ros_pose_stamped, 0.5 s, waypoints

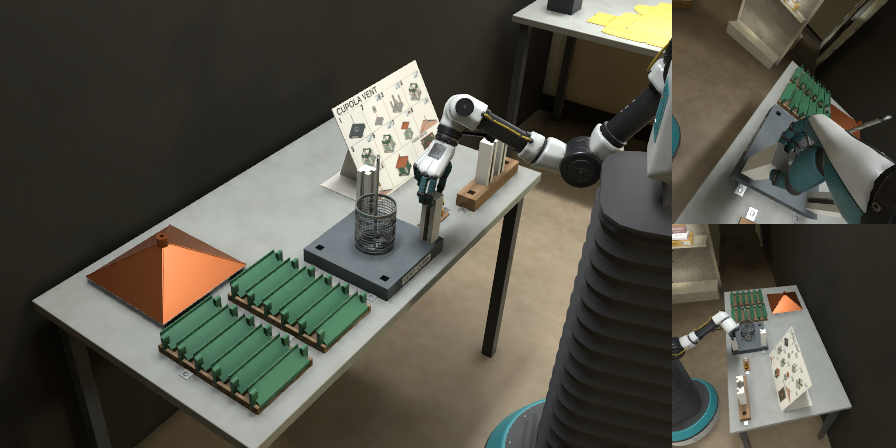R 517 -123 167, 3 0 -100, 34 94 1, 34, tips 15 22 124, 23 70 125, 6 71 125, -10 43 56, -22 42 51. Base. Camera 267 1465 1222, 25 -77 -58, -95 -31 1
pose: {position: {x: 0.5173, y: -0.1233, z: 0.1669}, orientation: {x: 0.171, y: 0.985, z: 0.002, w: 0.015}}
gripper: {position: 0.0340}
thumb: {thumb_x: 0.0152, thumb_y: 0.0215, thumb_z: 0.1244}
index: {index_x: 0.0234, index_y: 0.0704, index_z: 0.1252}
middle: {middle_x: 0.0062, middle_y: 0.0706, middle_z: 0.1253}
ring: {ring_x: -0.0101, ring_y: 0.0425, ring_z: 0.0558}
little: {little_x: -0.0221, little_y: 0.0420, little_z: 0.0509}
base: {forward: 0.0000, left: 0.0000, turn_left: 0.000}

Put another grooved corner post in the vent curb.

pose: {position: {x: 0.5173, y: -0.1234, z: 0.1674}, orientation: {x: 0.171, y: 0.985, z: 0.002, w: 0.015}}
gripper: {position: 0.0508}
thumb: {thumb_x: 0.0151, thumb_y: 0.0134, thumb_z: 0.1246}
index: {index_x: 0.0235, index_y: 0.0790, index_z: 0.1253}
middle: {middle_x: 0.0062, middle_y: 0.0802, middle_z: 0.1255}
ring: {ring_x: -0.0100, ring_y: 0.0403, ring_z: 0.0620}
little: {little_x: -0.0221, little_y: 0.0408, little_z: 0.0541}
